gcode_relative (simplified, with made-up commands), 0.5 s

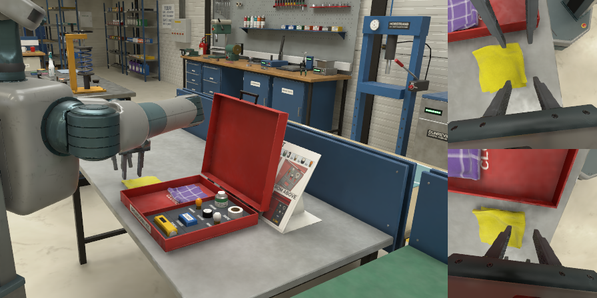R 633 172 900, 11 22 -97, -88 48 0, 54. L 686 268 901, -14 -26 -96, -88 48 0, 54. Base. Camera -523 -889 1513, 84 46 -31, 48 -87 2

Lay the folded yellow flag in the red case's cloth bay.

T1 G91 G1 X1.6 Y-0.4 Z-35.5
T2 G91 G1 X1.0 Y-3.8 Z-36.1
